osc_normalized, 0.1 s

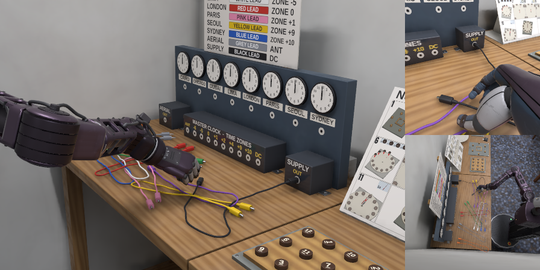R 527 -242 48, 39 49 -78, 78 -63 0, 16, tips 12 19 105, 13 60 105, 6 36 62, -8 34 55, -18 33 50. Base. Camera 92 -1223 492, 42 86 -31, 90 -44 0

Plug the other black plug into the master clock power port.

[0.072, 0.039, -0.022, 0.001, -0.001, 0.021, 0.68, 0.003, 0.025, -0.006, 0.003, -0.024, -0.005, 0.000, 0.000, 0.000, 0.000, 0.000, 0.000, 0.000, 0.000, 0.000, 0.000, 0.000, 0.000]
